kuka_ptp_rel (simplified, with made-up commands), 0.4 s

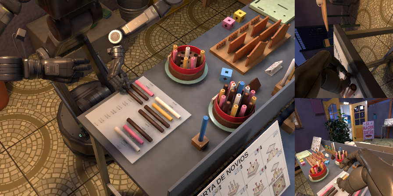R joints 24 64 -4 107 121 -63 5, 411 -248 1157, -15 78 -61, 88 39 28, 24, tips 15 27 124, 23 66 126, 7 66 125, -10 40 66, -21 39 60. L joints 68 17 -123 112 -13 -61 36, 370 -49 825, 77 7 -63, -5 100 5, 4, tips 15 -31 124, 16 -56 125, 6 -43 71, -10 -40 62, -21 -39 57. Torso joints 354. Base. Camera 1104 -602 1932, -45 42 -79, 68 73 0

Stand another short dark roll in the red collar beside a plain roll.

L: PTP_REL {A1 2.37, A2 1.54, A3 1.47, A4 3.71, A5 2.96, A6 -0.60, A7 -0.78}
L: GRIP(0.0)
L: SET_middle({middle_x 0.0, middle_y -0.1, middle_z -2.7})
L: SET_ring({ring_x 0.1, ring_y 0.1, ring_z -2.6})
L: SET_little({little_x -0.4, little_y -0.3, little_z -2.5})
